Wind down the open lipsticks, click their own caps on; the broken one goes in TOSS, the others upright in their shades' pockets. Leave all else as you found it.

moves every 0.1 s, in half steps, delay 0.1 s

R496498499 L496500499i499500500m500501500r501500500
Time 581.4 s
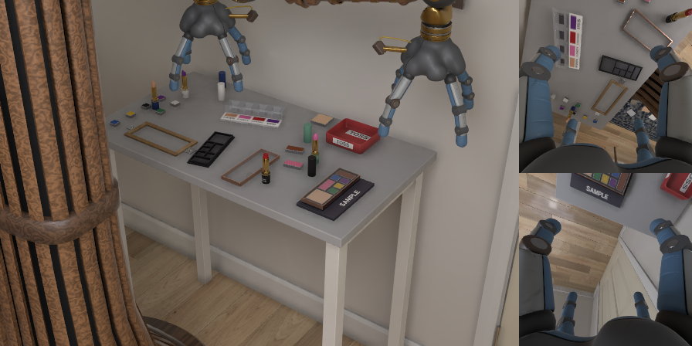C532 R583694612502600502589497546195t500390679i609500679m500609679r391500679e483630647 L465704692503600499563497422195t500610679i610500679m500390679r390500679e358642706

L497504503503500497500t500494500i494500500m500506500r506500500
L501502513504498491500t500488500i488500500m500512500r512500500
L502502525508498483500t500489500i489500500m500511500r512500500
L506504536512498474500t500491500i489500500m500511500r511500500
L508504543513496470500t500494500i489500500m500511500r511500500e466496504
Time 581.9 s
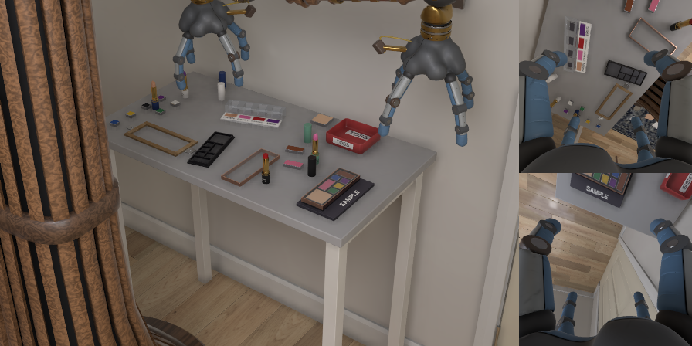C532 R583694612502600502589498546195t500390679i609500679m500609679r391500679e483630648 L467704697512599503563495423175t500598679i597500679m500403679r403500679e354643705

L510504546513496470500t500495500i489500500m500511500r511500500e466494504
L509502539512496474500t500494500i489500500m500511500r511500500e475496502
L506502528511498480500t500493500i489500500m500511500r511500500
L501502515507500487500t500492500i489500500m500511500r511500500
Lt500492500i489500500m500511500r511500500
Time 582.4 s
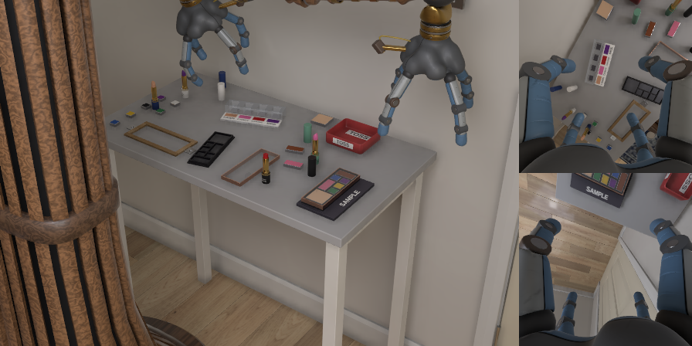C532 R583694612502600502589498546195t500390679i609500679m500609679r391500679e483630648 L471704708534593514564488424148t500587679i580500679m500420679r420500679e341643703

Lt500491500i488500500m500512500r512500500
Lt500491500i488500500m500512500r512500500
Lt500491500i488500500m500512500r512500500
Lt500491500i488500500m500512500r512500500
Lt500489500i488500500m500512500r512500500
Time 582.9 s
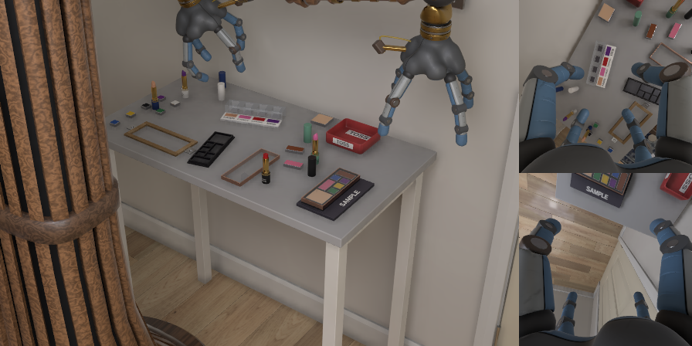C532 R583694612502600502589497546195t500390679i609500679m500609679r391500679e483630648 L471704708535592515564488424116t500573679i563500679m500437679r438500679e339643703

L495504497t500488500i488500500m500512500r512500500
L493506496t500488500i487500500m500513500r513500500
Lt500487500i487500500m500513500r513500500
Lt500487500i487500500m500513500r513500500
Lt500487500i487500500m500513500r513500500
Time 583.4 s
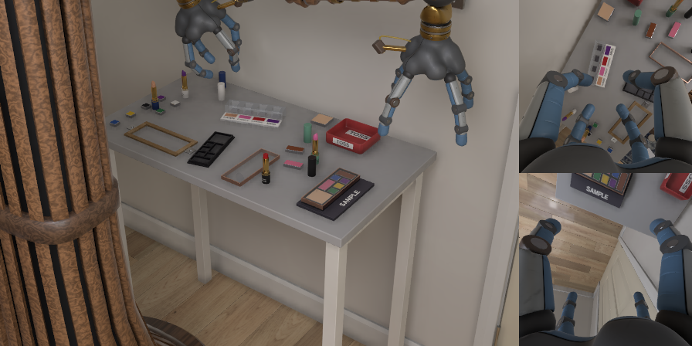C532 R583694612502600502589497546195t500390679i609500679m500609679r391500679e483630648 L470705708535592515564488424078t500554679i544500679m500456679r456500679e339643702

Lt500487500i487500500m500513500r513500500
Lt500487499i494500499m500506499r506500499
Lt500487499i493500499m500507499r506500499 B500500497
Lt500495499i495500498m500505498r505500498 B500500488
Lt500491495i482500492m500518492r518500492 B500500474
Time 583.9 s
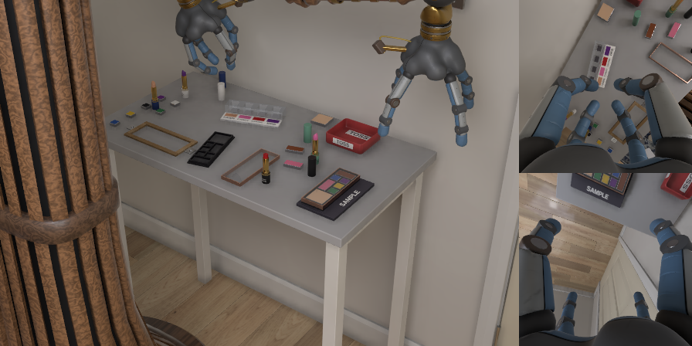C532 R583694611502600502589497546195t500390679i609500679m500609679r391500679e483630647 L471705707535592514563488423043t500533679i530500679m500470679r470500679e339643703

Lt500497500i499500500m500501500r501500500 B500500460
B500500448
Lt500501503 B500500439
Lt500499500i499500500m500501500r501500500 B500500432
Lt500489495i483500492m500518492r518500492 B500500428
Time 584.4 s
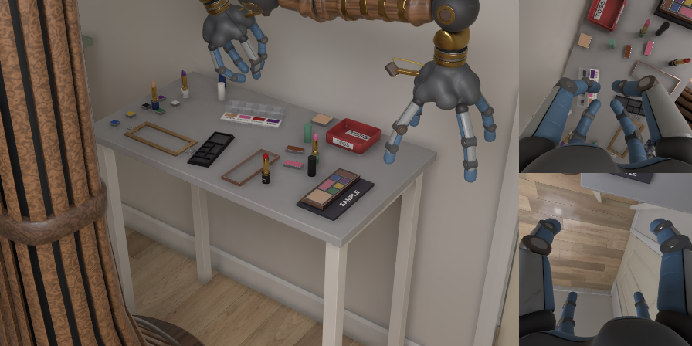C532 R583694576502600502596498528195t500390679i609500679m500609679r391500679e491630632 L491705691537592508548488413037t500530679i527500678m500473678r473500678e358643710

Lt500499500i499500500m500501500r501500500 B500500428
Lt500494498i493500497m500507497r507500497 B500500431
Lt500504503i510500505m500489505r489500505 B500500436
Lt500503502 B500500444
B500500456
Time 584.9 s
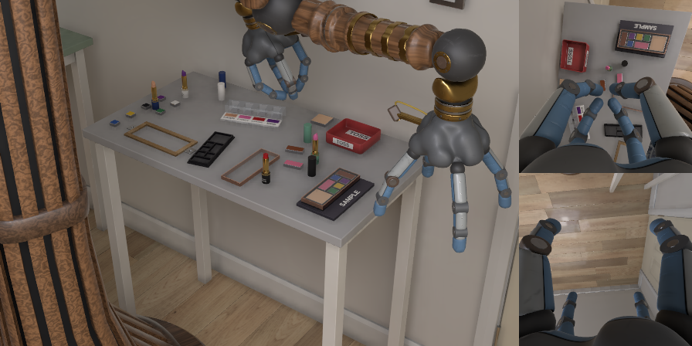C532 R573694527502600502600498503195t500390679i609500679m500609679r391500679e499630605 L514705662538593498524488404027t500525678i522500677m500478677r478500677e391643715

B500500469
Lm500499500r499500500 B500500483
Li501500500
hold
hold
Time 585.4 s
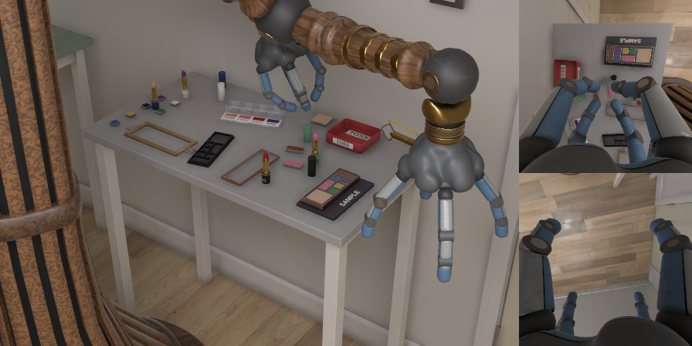C532 R568694513503600501600497495195t500390679i609500679m500609679r391500679e500630594 L519705652538593495516488402035t500528679i527500679m500473679r472500679e403643715

hold
hold
R498500499 L496500499500500500500
L498498499
R496500501 L501498498499500498500
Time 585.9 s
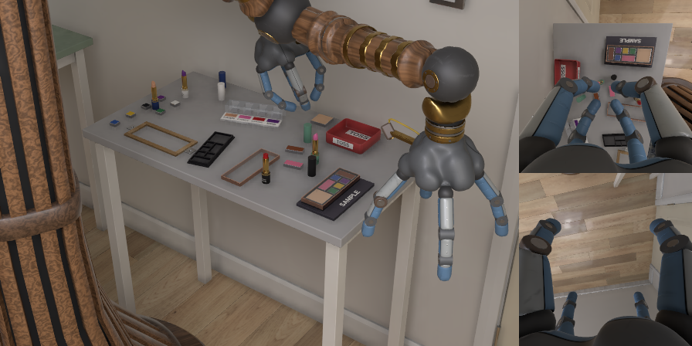C532 R568694513503600501600497495195t500390679i609500679m500609679r391500679e500630594 L519704652538593495516488402035t500528679i528500679m500473679r472500679e403643715

L506496494e526506482
L512492490499502496500e525512473
L515488489498502494500e527512471
L522486489500500492500e528514469
L523484487498500492500e528516462
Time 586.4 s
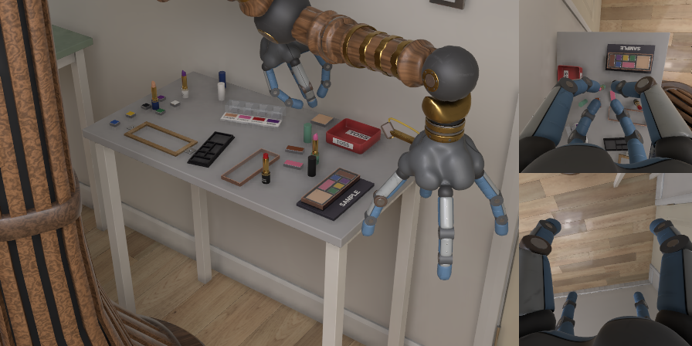C532 R568694513503600501600497495195t500390679i609500679m500609679r391500679e500630594 L524701650541591493515486402035t500528679i528500679m500473679r472500679e403646711

L525482486498502492500e527518456
L526482488500502492500e525518453
L524484491500500492500e525518451
L523486493498500492500e523518451
L517488495498500492500e522518449
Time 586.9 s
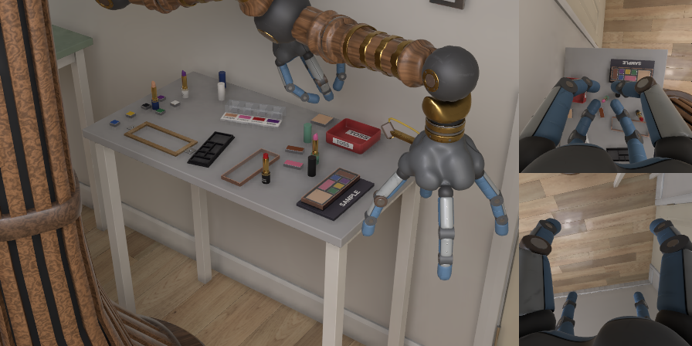C532 R568694513503600501600497495195t500390679i609500679m500609679r391500679e500630594 L533696647546588491513483402035t500528679i528500679m500473679r472500679e403652698

L512494498500498492500e519516452
L506500505e518512455
L500508506499498498500e516510456
L492516509499496498500e514510456
L477528459502506499500e504520390
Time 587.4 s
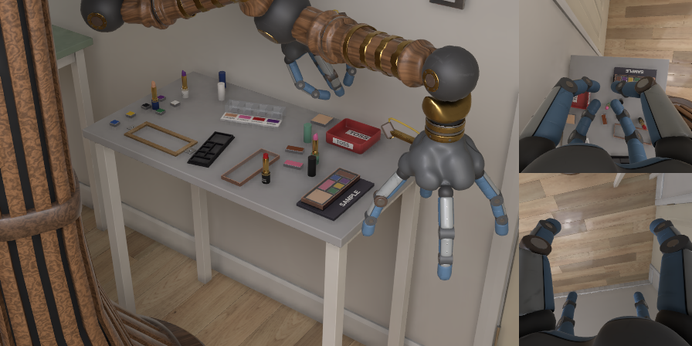C532 R568694513503600501600497495195t500390679i609500679m500609679r391500679e500630594 L538694647550586490514480403035t500528679i528500679m500473679r472500679e400659680

L481524512502496499500e506514404
L471532536502490501500e507502460
L469534530503494503500e513498528
L468536518504496505500
L465536517504496505500
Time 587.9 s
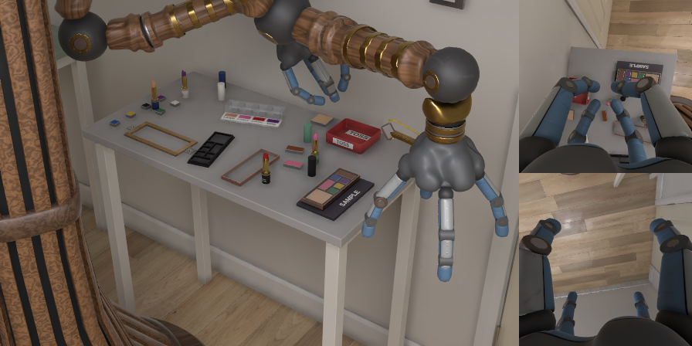C532 R568694513503600501600498495195t500390679i609500679m500609679r391500679e500630594 L534700652549587493518482403036t500528679i528500679m500472679r472500679e394663648

L461540516504496505500
L459540508502498508500
L461536508502498508500
L462532512504498507500
L464530513504498507500
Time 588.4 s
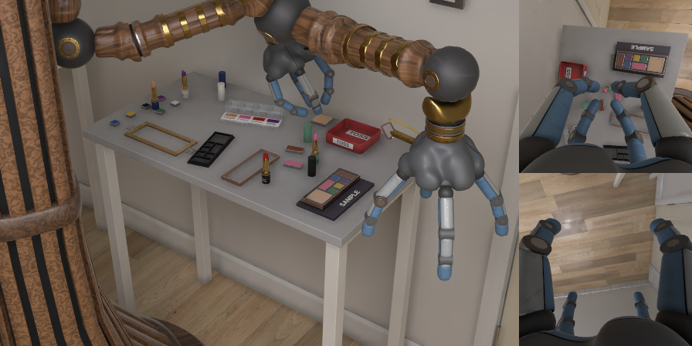C532 R568694513503600501600498495195t500390679i609500679m500609679r391500679e500630594 L525710656543590497522486404036t500528679i528500679m500472679r472500679e389662636

L469526514504498505500e519508563
L473520514504498505500e522508566
L480512510503498503500e528508565
L485508507501498502500e530510566
Le533510567
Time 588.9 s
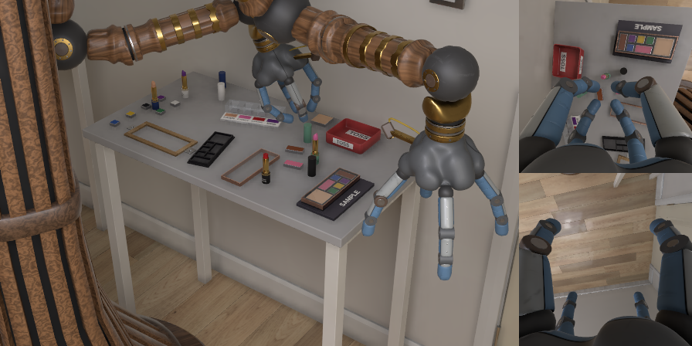C532 R568694513503600501600498495195t500390679i609500679m500609679r391500679e500630594 L518716661538593501525491404036t500528679i528500679m500472679r472500679e385661632

L498500499500500500500
hold
hold
hold
L497498497
L501500496t500495500i495500500m500505500r505500500
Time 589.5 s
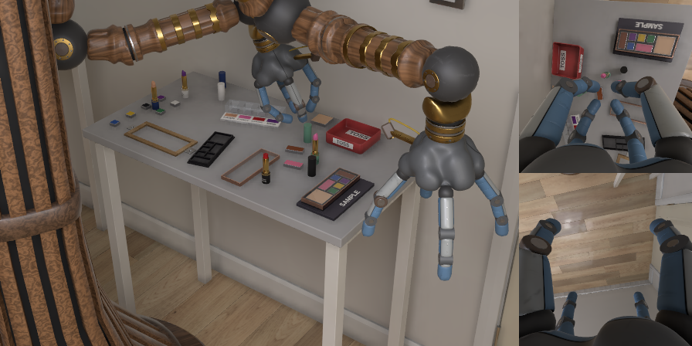C532 R568694513503600501600498495195t500390679i609500679m500609679r391500679e500630594 L518716661537593501525491404036t500528679i528500679m500472679r472500679e385661632

L507504496498500501500t500496499i494500498m500505498r505500498
L516510497498500507500t500498500i498500500m500502500r502500500
L518516499498502513500t500498499i497500499m500502499r502500499
L519522501499502519500t500499501i500500501m500500501r499500501
L520528502499500523500t500498499i496500499m500503499r503500499e610486690
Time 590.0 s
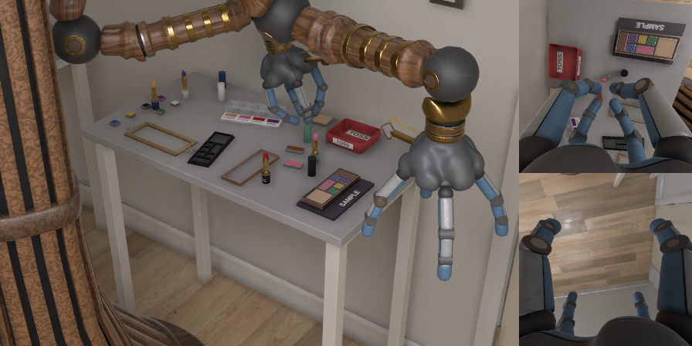C532 R568694513503600501600498495195t500390679i609500679m500609679r391500679e500630594 L522719660530595501526493404027t500523678i523500678m500476678r476500678e391663643

L522532504499500525500t500493497i489500495m500511495r511500495e627468679
L525532501497502526500t500499500i499500500m500501500r500500501e638454653
L520536502496500528500t500497499i496500498m500504498r503500498e640444618
L512540498497500524500t500503502i505500503m500495503r496500503e624446579
L503540497498502513500t500501500i500500501m500499500r501500500
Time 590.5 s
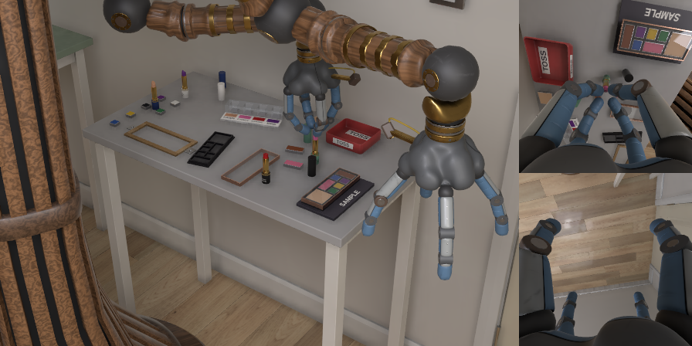C532 R568694513503600501600497495195t500390679i609500679m500609679r391500679e500630594 L528728661505600501528500404018t500519677i517500676m500482676r481500676e414658675

L496536499497502505500t500501501i503500502m500497502r497500502
L492526500t500497501i497500501m500502502r503500501
L492516500
L492510500500500500500t500496500i496500500m500504500r504500500
Lt500495500i495500500m500506500r505500500
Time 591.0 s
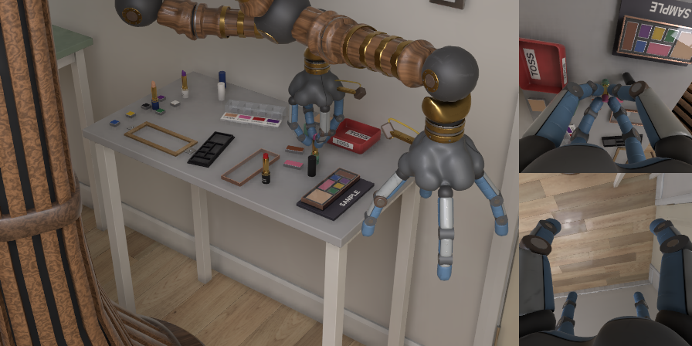C532 R568694513503600501600497495195t500390679i609500679m500609679r391500679e500630594 L528735661501600500527500404017t500518679i517500679m500481679r481500679e420655678

Lt500495500i495500500m500506500r505500500
Lt500495500i495500500m500506500r505500500
Lt500497498i494500497m500506496r506500497
Lt500492494i487500491m500514490r513500491
L492508500t500487491i480500486m500521486r520500486
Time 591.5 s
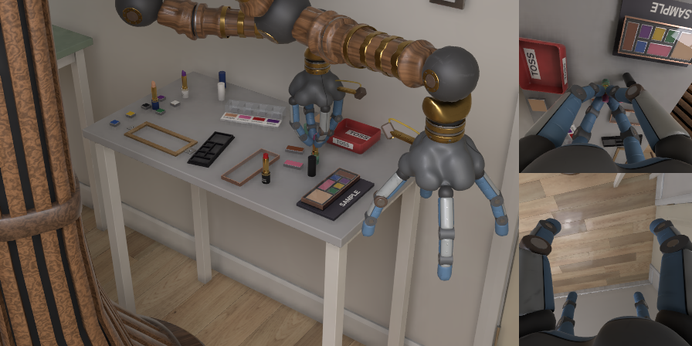C532 R568694513503600501600498495195t500390679i609500679m500609679r391500679e500630594 L529735661501600500528500404010t500515679i514500680m500484680r484500680e420655678

L492510500t500486492i480500487m500521487r520500487
L492510500500522500500t500487492m500520488
L492510500500562500500
L492510502501592502500e557466550
L492510502501604502500t500488493r519499488e559462555
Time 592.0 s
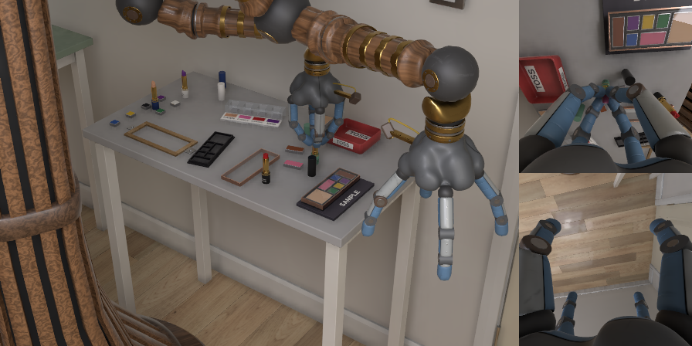C532 R568694513503600501600497495195t500390679i609500679m500609679r391500679e500630594 L529735660501600500488500401008t500513678i513500678m499485678r485500678e422654681

L491508505500606500500e558460553
L490508503500608500500e557458552
L492508502501608502500e561456550
L492508502501610502500e565454549
L493508504501610502500e564450547
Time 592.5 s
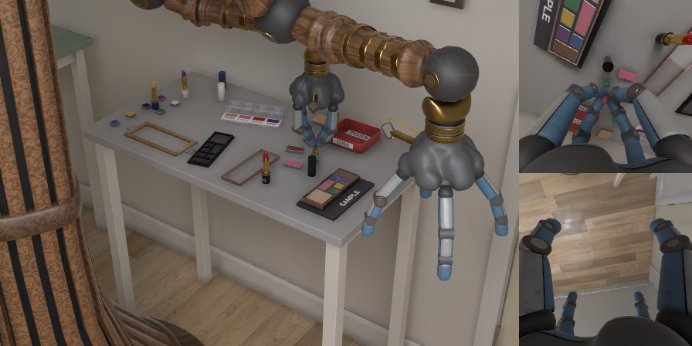C532 R568694513503600501600498495195t500390679i609500679m500609679r391500679e500630594 L528736660501600501415501448008t500513678i513499678m499485678r485500678e425649691

L493508504501610502500e565448543
L495508504501610502500e565448537
L495508504500610500500e566448532
L497508503498610501500e567446528
L497508503501610502500i481502489m502520488r519498489e569448521
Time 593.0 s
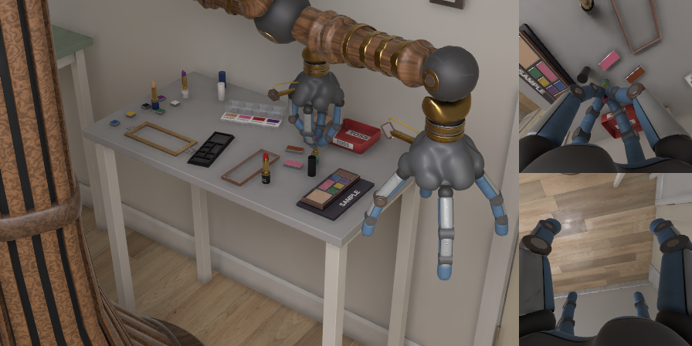C532 R568694513503600501600497495195t500390679i609500679m500609679r391500679e500630594 L528736660501600501412501547008t500513678i513499678m499485678r485501678e432640704

L496506501501610502500e567448515
L496506501500610500500
L498508501500608500500
L496508501500606500500e565452499
L496506501500606500500
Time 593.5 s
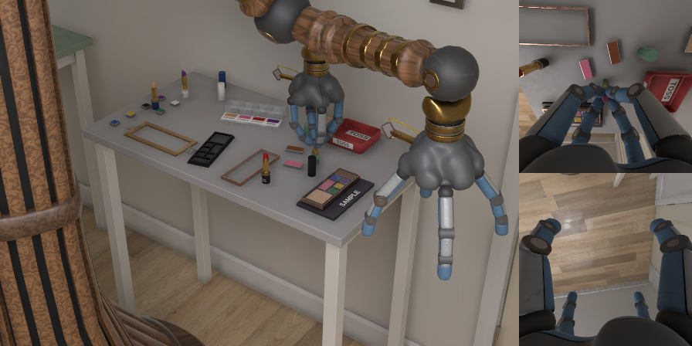C532 R568694513503600501600497495195t500390679i609500679m500609679r391500679e500630594 L528736660501600500494500600008t500513678i513500678m500485678r485500678e441628713

L498506501500604500500
L498506499501598502500t500491495i486501492m501515491r515498492
L498504499500562500500t500497498i495500497m500505497r505499497
L498502499500522500500t500501500i501500500m500499500r499500500
L496500499t500501500i501500500m500499500r499500500
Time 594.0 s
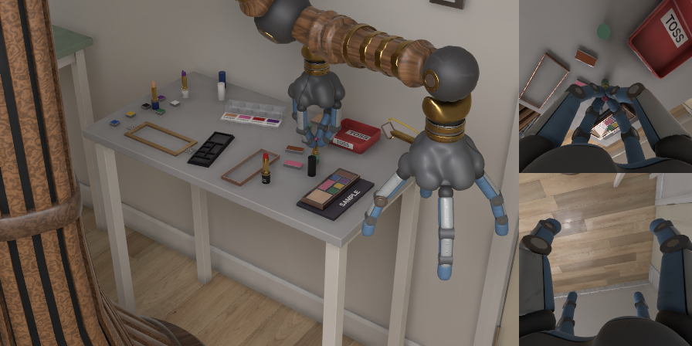C532 R568694513503600501600498495195t500390679i609500679m500609679r391500679e500630594 L528735661501600500564500577010t500514678i514499678m499485679r484500678e449618717

L496500499500494500500t500502500i502500500m500499500r499500500
L496500499500456500500t500502500i502500500m500498500r498500500e512514471
L496500499500418500500t500502499r498500499
L494500500500400500500t500501500
L494502500500398500500t500502500i502500500m500499500r499500500e494538460
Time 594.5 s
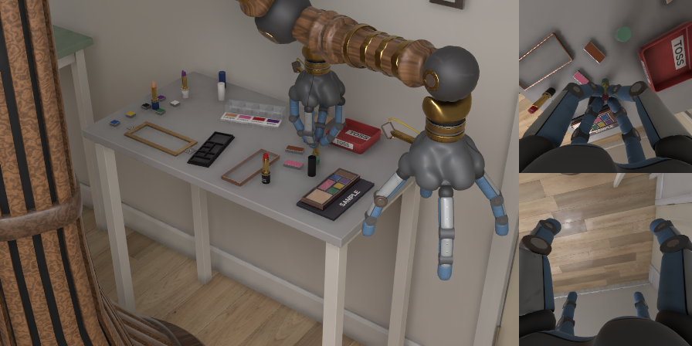C532 R568694513503600501600498495195t500390679i609500679m500609679r391500679e500630594 L529735660501600500528500596016t500517678i517499679m499482679r482500678e446621716

L494502500500396500500t500502501i503500500m500499500
L496502501500394500500r499500501
L494504500500394500500e502534451
L494504500502392499500m501499500
L494502502502392499500
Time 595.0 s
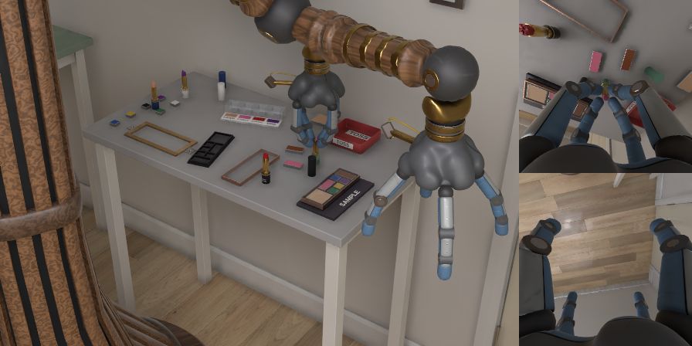C532 R568694513503600501600497495195t500390679i609500679m500609679r391500679e500630594 L528735661501600500433501574019t500519679i519499679m499481679r480500679e437633710

L494504502500394500500e508526452
L494504500500394500500
L494502500500394500500
L492504500500394500500e517514453
L492504500502392499500e521508460
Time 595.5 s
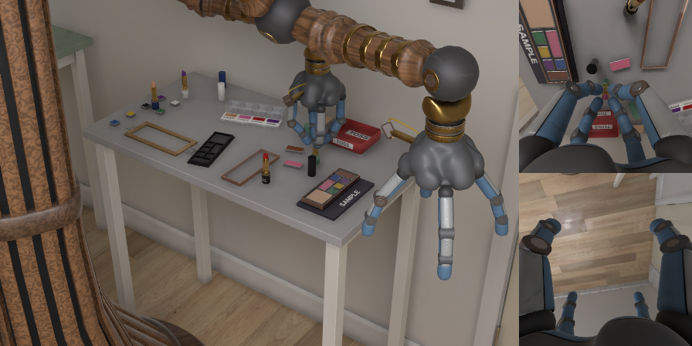C532 R568694513503600501600497495195t500390679i609500679m500609679r391500679e500630594 L528735660500600499404500471019t500519679i520499679m500480679r480500679e427646696

L492502502502392499500e523506460
L492504500500394500500t500499500i499501500m500502500r501500500e524504461
L492504500500396500500t500495500i496501500m500505500r505500500e527500467
L492504500502398499500e531498472
L494502500502400499500t500495500i495500500m500506500r505500500e533494477
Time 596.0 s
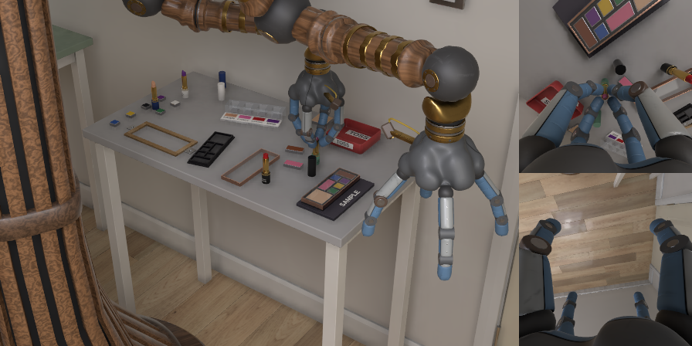C532 R568694513503600501600497495195t500390679i609500679m500609679r391500679e500630594 L528735661500600499465499406014t500516679i518500679m500483679r482500679e423652686

L494502500502400499500t500499500i495500500m500501500r505500500
L494504500500426500500t500501500i500499500r503500500
L494506500500468500500t500494496i492500495m500510494r508500495
L492508502t500488493i484500490m499518490r515500490
L492510502t500485492i479500487m499522487r520500487
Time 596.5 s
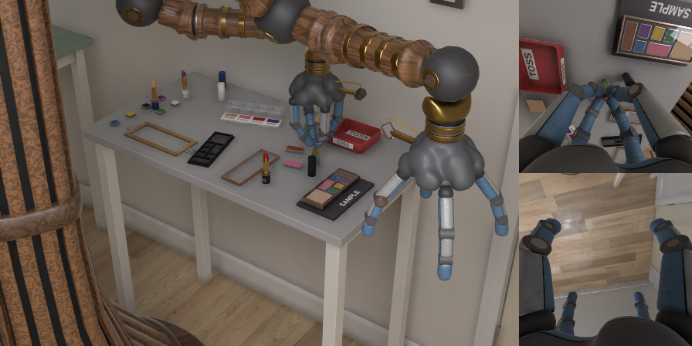C532 R568694513503600501600498495195t500390679i609500679m500609679r391500679e500630594 L528735660500600499528499404010t500514678i516500679m501485679r486500679e421655678

L492510502502528499500
L492510502502570499500e551470543
L492510502500598500500e554466555
L493510504500606500500m500521487e556462554
L493510504500606500500e557460552
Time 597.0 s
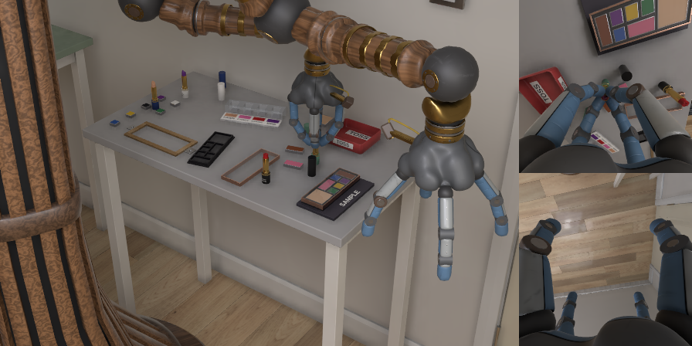C532 R568694513503600501600498495195t500390679i609500679m500609679r391500679e500630594 L529736660501600500466500406008t500513678i515500678m500486679r486500678e422653684

L493508504501608502500e561458550
L490508503501610502500e563456550
L492508502501612502500e563452550
L493508504501612502500e566448547
L493508504501610502500e567448542
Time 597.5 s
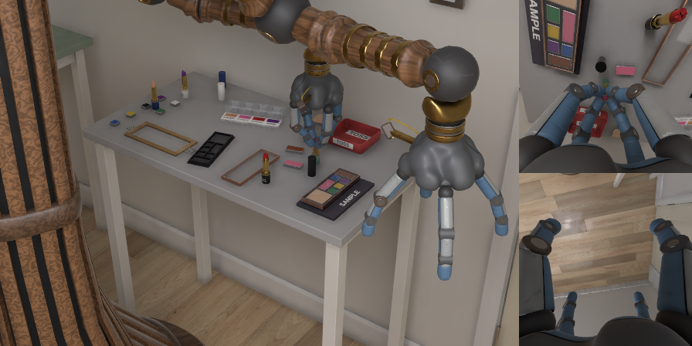C532 R568694513503600501600498495195t500390679i609500679m500609679r391500679e500630594 L529736660501600501405501470008t500513678i515500678m500486679r487500678e426648694

L493508504498610501500e565448537
L493508504499610502500e566446532
L494508502501610502500e568446525
L494508502500612500500e567448520
L494508502500612500500e565448516
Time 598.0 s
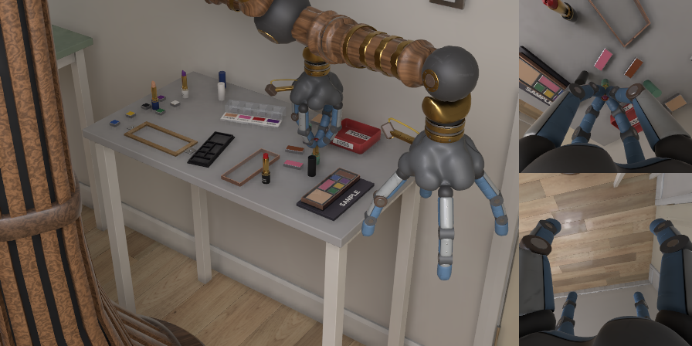C532 R568694513503600501600497495195t500390679i609500679m500609679r391500679e500630594 L529736660501600500425500566008t500513678i514500678m500486679r486500678e434637706

L494508502501610502500e566450509
L494508502501608502500e566452503
L495506504501608502500e562454498
L495506504500606500500
L495508504500606500500
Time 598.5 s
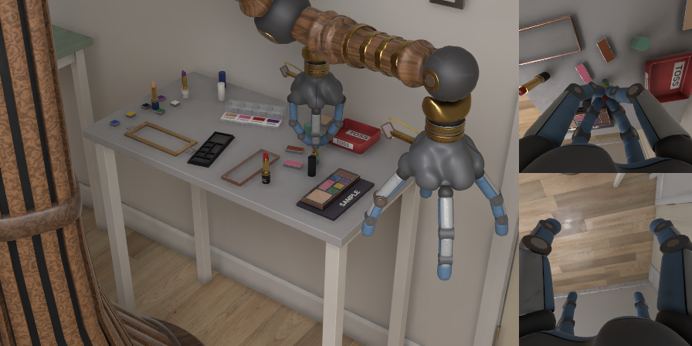C532 R568694513503600501600497495195t500390679i609500679m500609679r391500679e500630594 L528736660501600500517500599008t500513678i514500678m500486679r486501678e444625714

L495506504502592499500e556462485
L495506504502552501500t500486492i481500489m501521487r518499489
L497508503501518502500
hold
hold
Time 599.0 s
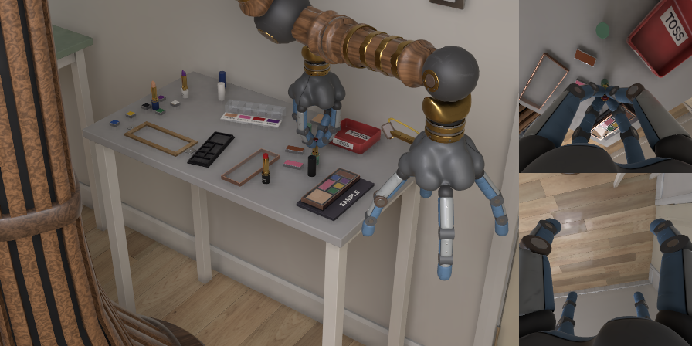C532 R568694513503600501600497495195t500390679i609500679m500609679r391500679e500630594 L529736660501600500564499577008t500513678i515500678m500486679r486500678e450617717

L494506502t500491495i487500493m500514492r512499493
Lt500498499i497500499m500504499r503500499
L494504502t500501500i501500500m500499500r499500500
Lt500502500i501500500m500499500r499500500
L494504502i502500499m500499499r498500499
L494498502t500502499i502500499m500498499r498500499
L494484502t500507500i507500500m500494500r493500500
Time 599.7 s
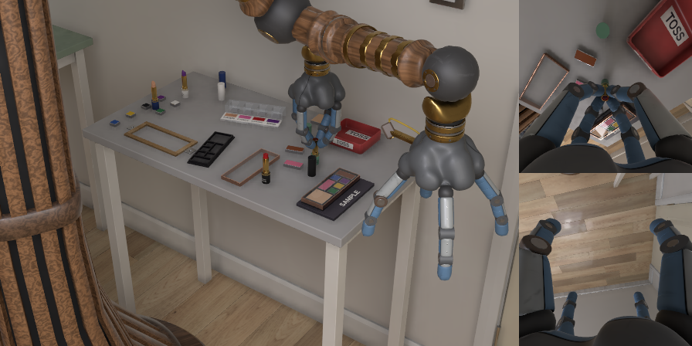C532 R568694513503600501600498495195t500390679i609500679m500609679r391500679e500630594 L528736660501600500564500577013t500516679i517500679m500483679r484500679e450618717

L494470502501498498500t500503500i503500500m500497500r497500500
L494458506502486491500t500507501i507500501m500493501r493500501
L489454512502470485500t500507500i507500500m500493500r492500500
L484456522499456477500
L478460532496444474500i503500500m500496500r496500500
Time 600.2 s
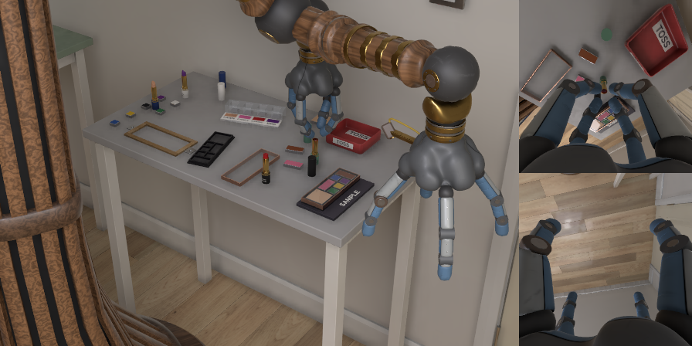C532 R568694513503600501600498495195t500390679i609500679m500609679r391500679e500630594 L528727662507600501555495584028t500524679i524500678m500476679r477500678e445616723

L472468544492436475500
L468478554491432478500
L466492560487430479500
L465504563486428481500
L466520560485430484500
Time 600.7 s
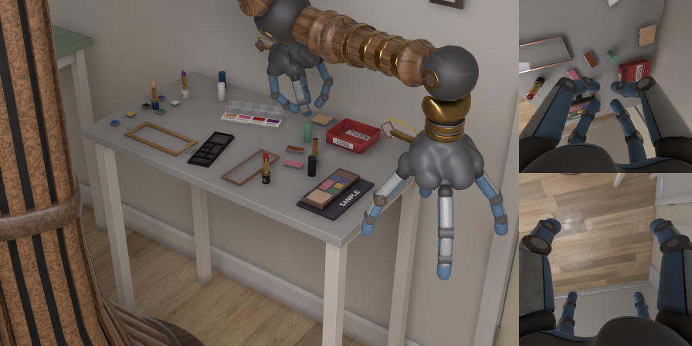C532 R568694513503600501600498495195t500390679i609500679m500609679r391500679e500630594 L522718674528596504496497600035t500527678i527500678m500472679r473500678e416627730

L470532553484438488500
L479536535489458493500
L488532516494478495500
L494522506499492498500
hold
